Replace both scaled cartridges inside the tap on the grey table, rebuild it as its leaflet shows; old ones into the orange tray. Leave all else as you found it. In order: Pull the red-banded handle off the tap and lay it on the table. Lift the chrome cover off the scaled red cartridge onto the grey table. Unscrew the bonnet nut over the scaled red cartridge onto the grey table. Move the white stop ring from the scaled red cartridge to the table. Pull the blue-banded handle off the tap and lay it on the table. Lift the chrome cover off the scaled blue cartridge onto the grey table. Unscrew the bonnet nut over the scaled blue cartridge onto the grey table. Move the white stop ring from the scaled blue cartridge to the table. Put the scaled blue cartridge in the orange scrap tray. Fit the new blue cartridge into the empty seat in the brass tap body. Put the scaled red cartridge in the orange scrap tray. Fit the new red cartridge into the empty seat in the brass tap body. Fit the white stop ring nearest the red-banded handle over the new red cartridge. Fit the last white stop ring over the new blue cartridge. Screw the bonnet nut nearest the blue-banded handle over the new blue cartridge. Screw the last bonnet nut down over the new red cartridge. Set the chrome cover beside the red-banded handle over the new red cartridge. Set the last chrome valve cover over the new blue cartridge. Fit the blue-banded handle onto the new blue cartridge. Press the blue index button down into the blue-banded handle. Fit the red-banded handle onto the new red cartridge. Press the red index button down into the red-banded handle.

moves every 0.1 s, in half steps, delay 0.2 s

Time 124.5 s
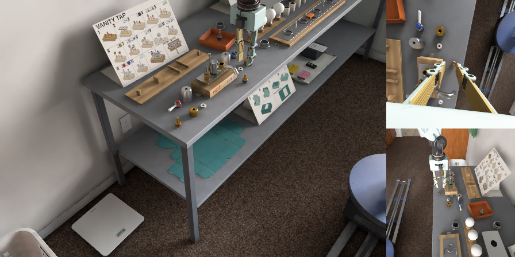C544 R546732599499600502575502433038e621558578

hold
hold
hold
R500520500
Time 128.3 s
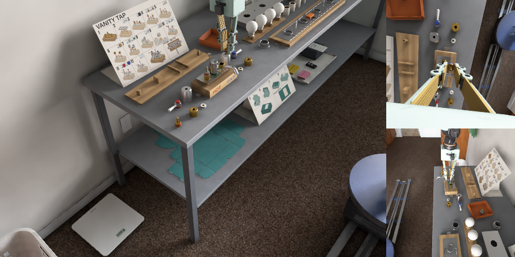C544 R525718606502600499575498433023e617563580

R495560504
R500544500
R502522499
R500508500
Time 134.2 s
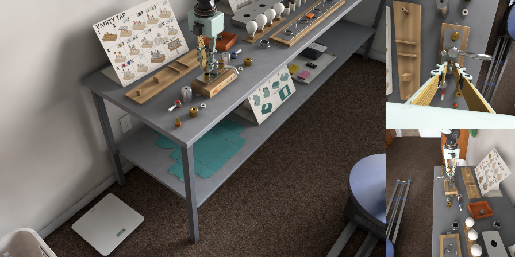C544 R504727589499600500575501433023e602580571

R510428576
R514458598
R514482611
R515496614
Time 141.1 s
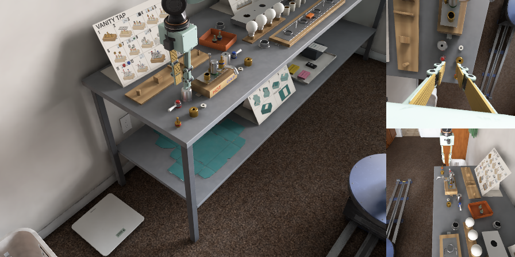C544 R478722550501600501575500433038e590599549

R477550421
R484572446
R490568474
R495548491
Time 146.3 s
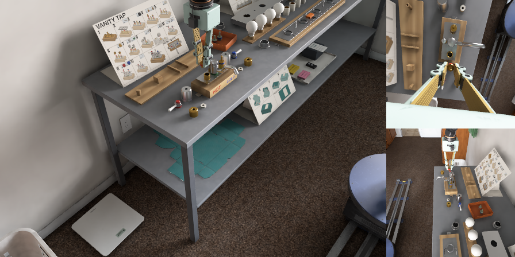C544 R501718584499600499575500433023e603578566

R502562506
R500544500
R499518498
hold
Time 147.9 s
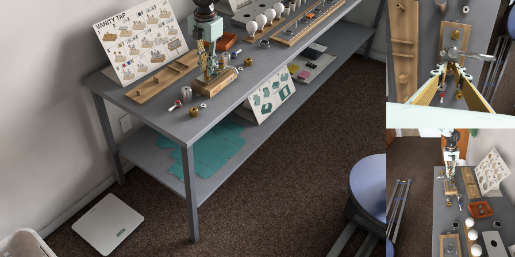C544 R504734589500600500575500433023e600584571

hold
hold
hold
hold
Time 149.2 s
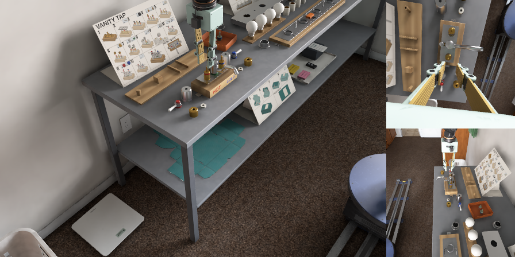C544 R502719580499600500575500433039e604576565

R488586433
R492602459
R497600476
R499576490
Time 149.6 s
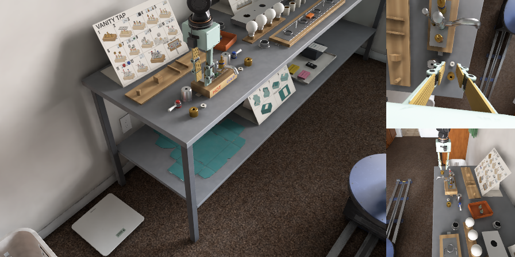C544 R499729562501600501575500433039e599583554

R499552498
R501524502
R501510502
hold
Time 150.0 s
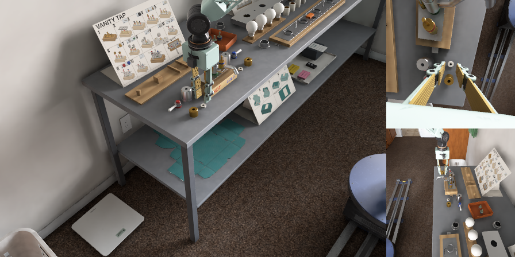C544 R498746558501600500575500433039e593592553

hold
R500518500
R500536500
R500544500
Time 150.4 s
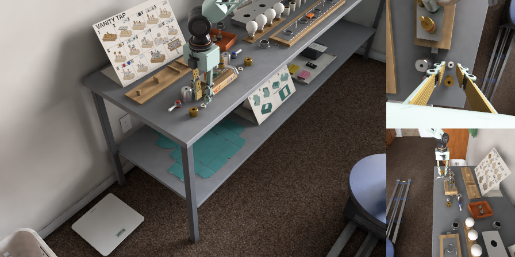C544 R498747558500600500575500433039e593593553

R500532500
R500516500
hold
hold
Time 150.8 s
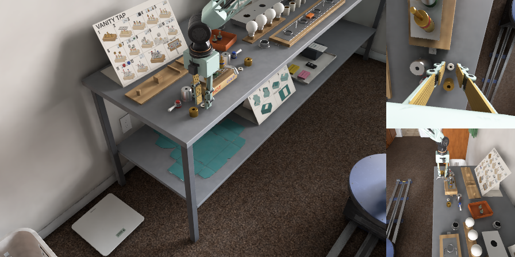C544 R498754558500600500575500433039e591597553

R500498500500500500480
hold
hold
hold
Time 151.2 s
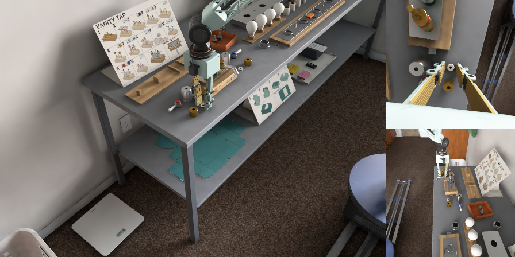C544 R498755558500600500575500433038e591597553

hold
hold
R500500500500500500495
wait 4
R500478500
R500452500
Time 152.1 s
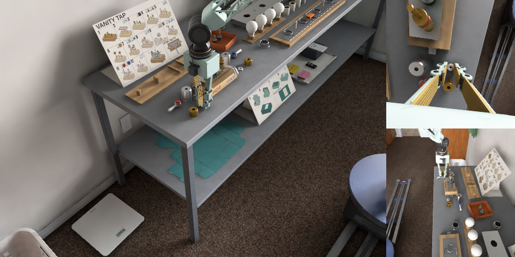C544 R498755558500600500575500433023e591598553

R501416504
R500400508
R505390524
R506398542
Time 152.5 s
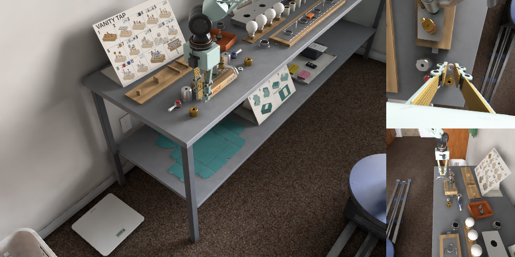C544 R498743559499600500575501433023e594591553

R512420569
R516444589
R518472603
R517494601
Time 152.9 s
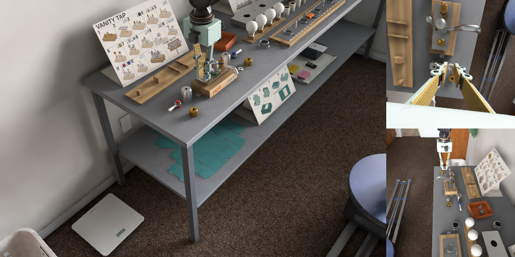C544 R500724569499600500575500433023e601580558

R512510576
R508514548
R504510520
R502506506
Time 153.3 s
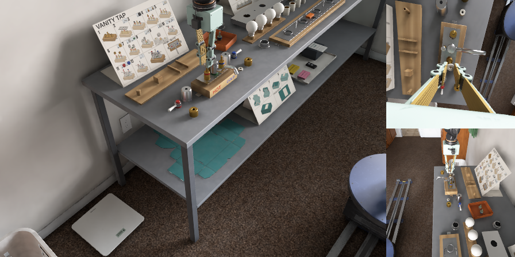C544 R503722588500600498575499433023e604578570

hold
hold
hold
R500502500
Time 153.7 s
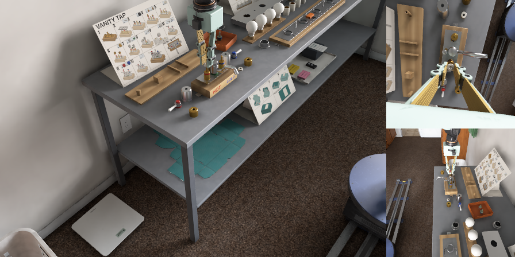C544 R504723589500600500575500433023e603579571

R501506502
R501508502
R500510500
R500510500
R500510500
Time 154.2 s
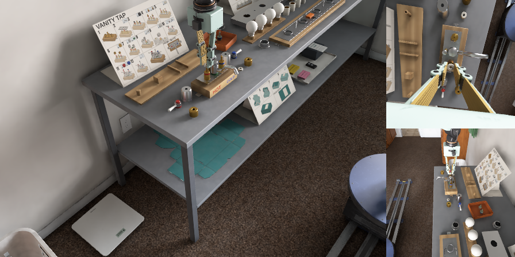C544 R504725589500600500575500433023e603579571

R500510500
R500510500
R500510500
R500510500
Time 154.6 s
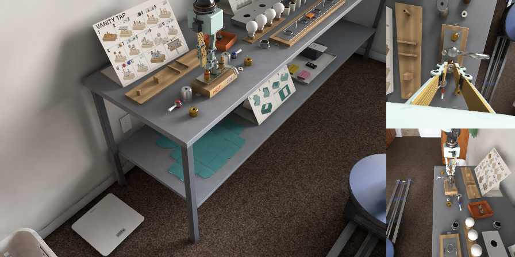C544 R504727589500600500575500433023e602580571

R500510500
R500512500
R500510500
R500510500
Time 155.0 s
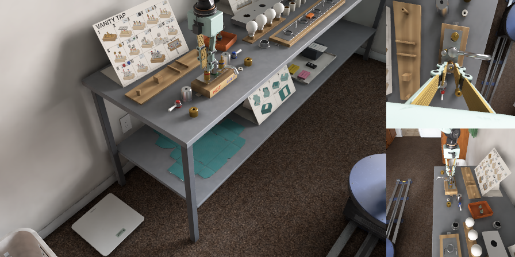C544 R504729589500600500575500433023e602581571

R500510500
R500510500500500500515
R500508500
hold
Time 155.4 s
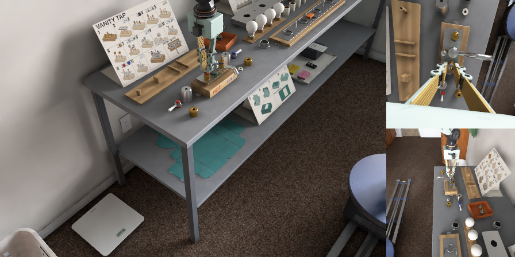C544 R504731589500600500575500433023e601582571

hold
hold
hold
R500480500
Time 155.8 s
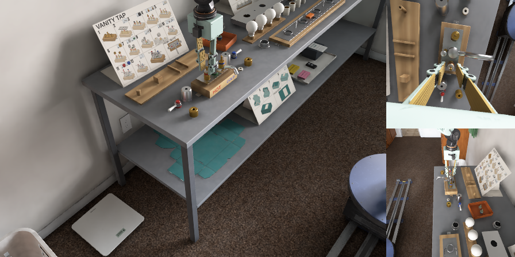C544 R504732589500600500575500433038e601583571

R502456499
R505426503
R512412511
R534416530
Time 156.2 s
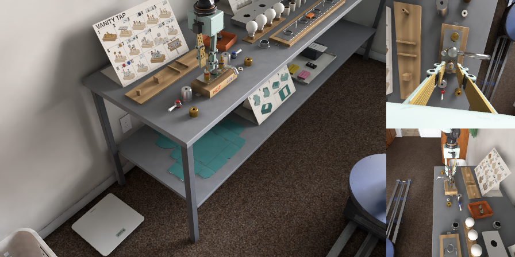C544 R504726589500600500575500433038e602581571

R555434546
R571464558
R578486567
R583498569
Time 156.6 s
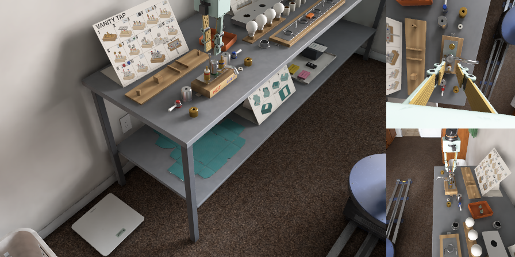C544 R512710596499600500575501433038e611568573

R583502569
R582512567
R576528565
R564556554
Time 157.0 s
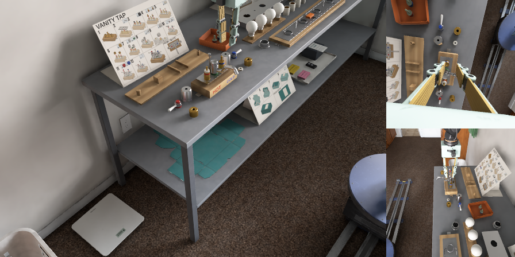C544 R529710610499600499575501433038e621559581

R550578542
R533596528
R522602519
R512600511
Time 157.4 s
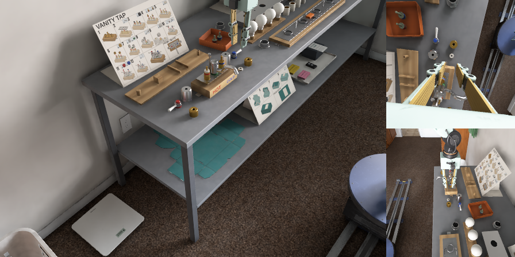C544 R542723621499600499575500433038e625558589

R508594506
R504570501
R502544499
R500518500
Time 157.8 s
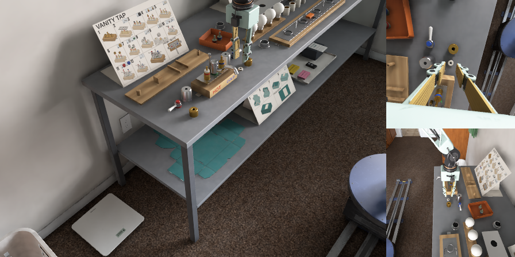C544 R544743623501600499575499433038e617569594

R500506500
hold
hold
R500520500
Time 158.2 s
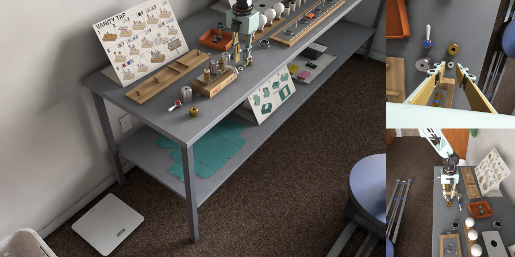C544 R544747623500600500575499433038e615573595

R501538502
R501544502
R500532500
R499514498
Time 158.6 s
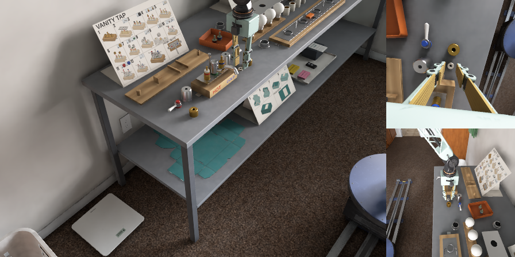C544 R544752623501600500575499433038e613575596

R500506500
hold
R500500500501500502481
hold
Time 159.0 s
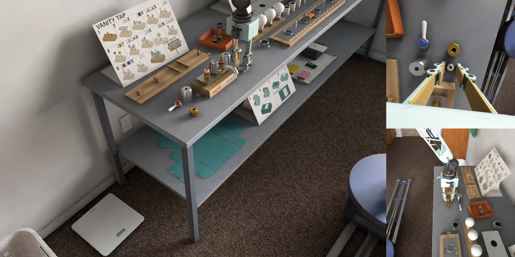C544 R545755623500600500575500433038e612578596

R500500500500500500500
R500500500
hold
hold
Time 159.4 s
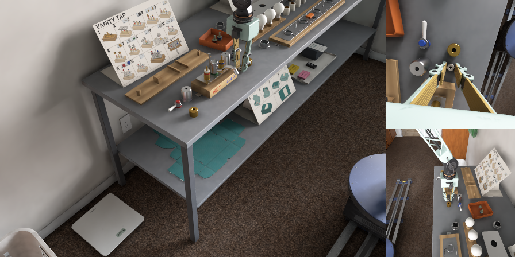C544 R544755623500600500575500433024e612577596

hold
R500500500500500500495
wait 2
R500478500
R500454500
R498422499
R493406498
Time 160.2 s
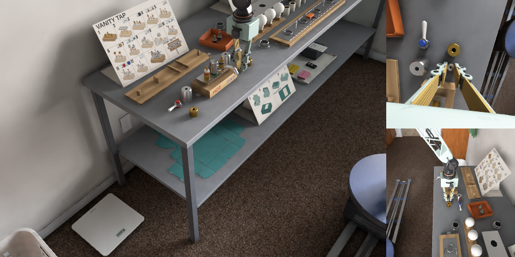C544 R544754623500600500575500433023e612576596

R485396490
R471398479
R448418465
R431438456
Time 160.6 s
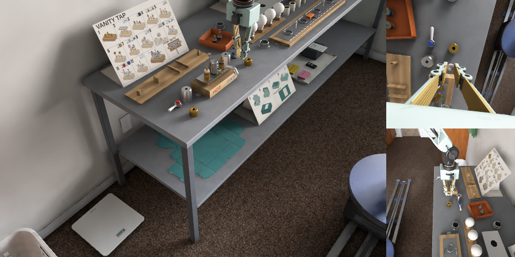C544 R543735623499600500575501433023e620565592

R418470449
R418492449
R436510460
R462516476
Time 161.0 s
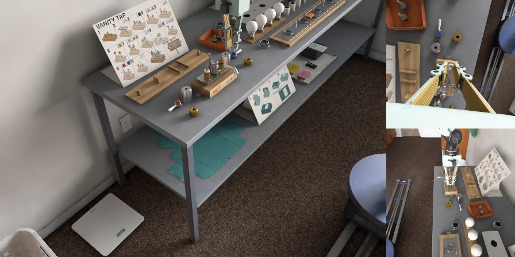C544 R530721614501600500575500433023e618564585

R482512489
hold
hold
hold
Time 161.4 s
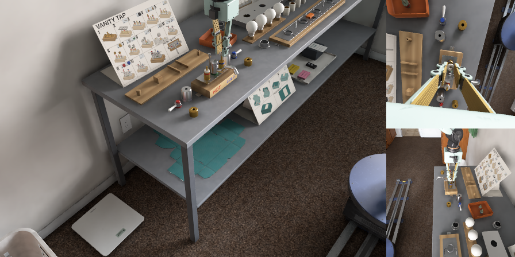C544 R521723608501600500575500433023e612570581

hold
R500504500
R501508502
R501510502
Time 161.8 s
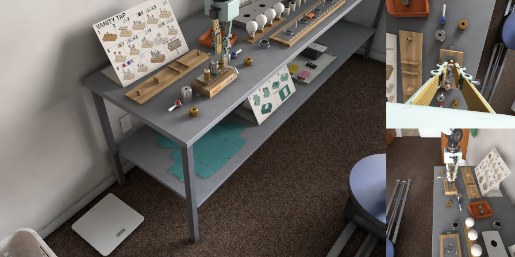C544 R521723608500600500575500433023e613569582

R500510500
R500510500
R500510500
R500510500
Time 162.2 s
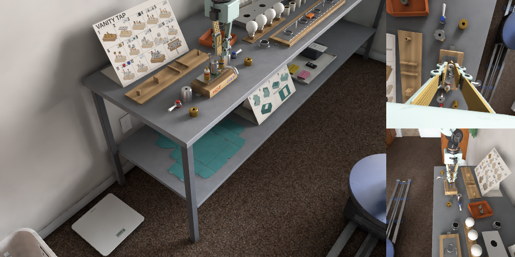C544 R521725608500600500575500433023e612570582

R500510500
R500512500
R500510500
R500510500
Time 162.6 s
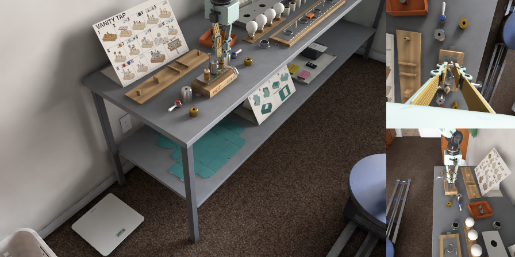C544 R521728608500600500575500433023e611571582

R500510500
R500510500
R500510500
R500510500
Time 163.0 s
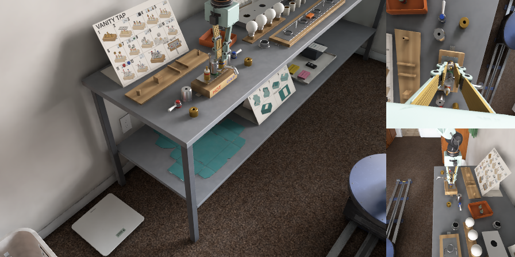C544 R521730608500600500575500433023e610573582

R500510500500500500515
R500506500
hold
hold
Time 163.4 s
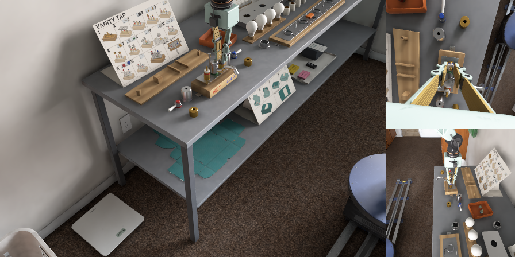C544 R521732608500600500575500433024e610574583

hold
hold
R500482500
R502460499
R507440504
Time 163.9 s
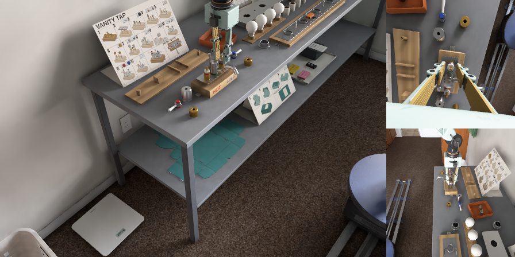C544 R521732608500600500575500433038e610574583

R514438511500500500512
R538456530
R562478548
R578494560
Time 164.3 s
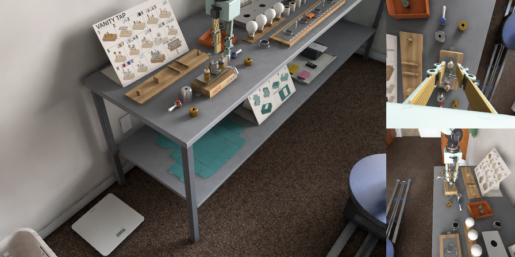C544 R522721609499600500575501433038e614568582

R581498564
R581508564
R578520560
R570544552
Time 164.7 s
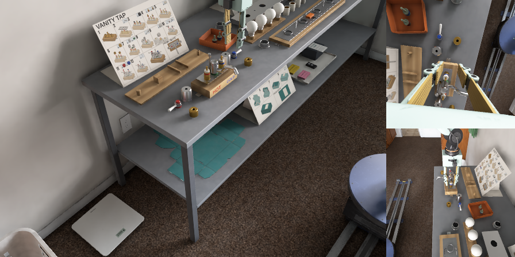C544 R537719621499600500575501433050e623559589

R557566544
R536582531
R522584517
R510564505
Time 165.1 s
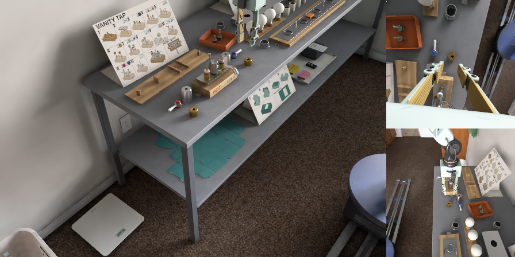C544 R551727632499600499575501434050e628559597

R504544501
R500518500
R500506500
R500500500
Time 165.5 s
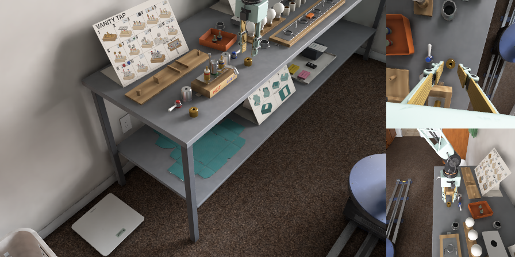C544 R555741634500600499575500433050e623566601

hold
R500504500
R500514500
R500528500
